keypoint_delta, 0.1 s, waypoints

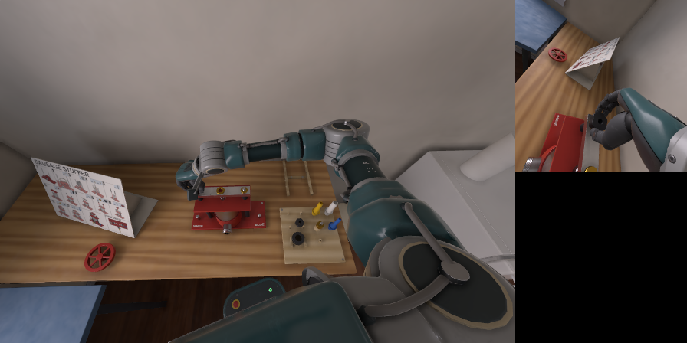R -219 563 310, -2 100 1, -96 -3 28, 28, tips 16 25 124, 24 67 124, 6 68 125, -10 43 56, -22 42 51. Base. Camera 838, 0 83 56, 100 0 0

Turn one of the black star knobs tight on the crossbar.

R498501501482500497522501510t501527491i498490497m499486495r500501500l501498501 B500500500
